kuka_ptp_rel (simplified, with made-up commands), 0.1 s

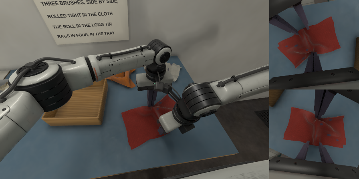R joints 96 51 -117 141 65 -71 78, 313 -174 42, 15 5 -99, 27 -96 0, 42. L joints 81 -15 -91 57 85 -88 -109, 435 -139 54, -5 0 -100, 3 100 0, 2. Torso joints 373. Base. Head -10 50. Camera 146 -14 517, 63 -11 -76, -18 -98 0

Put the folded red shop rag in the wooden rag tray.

R: PTP_REL {A1 -0.79, A2 -0.23, A3 -0.34, A4 -0.41, A5 -1.00, A6 0.31, A7 0.18}
L: PTP_REL {A1 -0.01, A2 -0.01, A3 0.00, A4 -0.06, A5 0.01, A6 0.00, A7 -0.05}
L: GRIP(3.0)
